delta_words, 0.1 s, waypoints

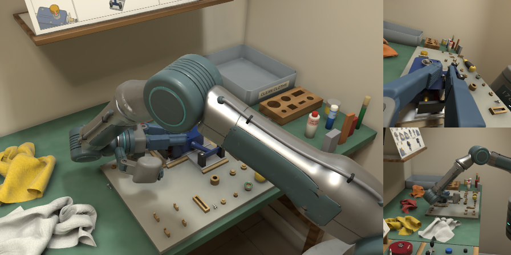R -26 602 744, 92 19 33, 34 0 -94, 12. Base. Camera 695, 0 60 80, 100 0 0

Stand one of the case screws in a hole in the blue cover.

R up 2 tipnear 1 close 1 B499500500
